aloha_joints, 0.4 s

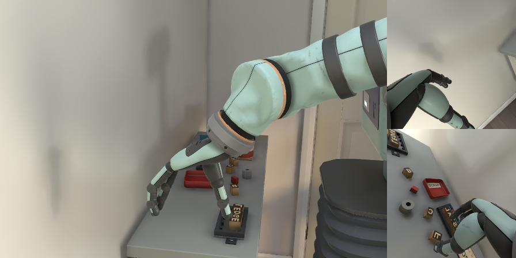R joints 11 86 -23 124 81 -48 26, 401 -320 92, 0 1 -100, 86 51 0, 34, tips 13 7 105, 13 72 105, 6 36 62. L joints 44 123 -53 122 104 -37 36, 401 449 233, 0 0 -100, -100 0 0, 81, tips 13 10 103, 18 -89 104, 3 -90 105. Torso joints 269. Base. Camera 291 988 513, 19 -94 -28, -98 -20 0
[0.775, 2.149, -0.932, 2.124, 1.812, -0.653, 0.634, 1.00, 0.013, 0.010, 0.103, 0.018, -0.089, 0.104, 0.003, -0.090, 0.105, 0.196, 1.494, -0.393, 2.159, 1.417, -0.841, 0.454, 0.43, 0.013, 0.007, 0.105, 0.013, 0.072, 0.105, 0.006, 0.036, 0.062, 0.269, 0.000, 0.000, 0.000]

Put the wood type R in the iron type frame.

[0.775, 2.148, -0.930, 2.124, 1.810, -0.655, 0.637, 1.00, 0.013, 0.010, 0.103, 0.018, -0.089, 0.104, 0.003, -0.090, 0.105, -0.027, 1.555, -0.221, 2.114, 1.105, -0.941, 1.150, 0.43, 0.013, 0.006, 0.105, 0.013, 0.071, 0.105, 0.006, 0.036, 0.062, 0.269, 0.000, 0.000, 0.000]
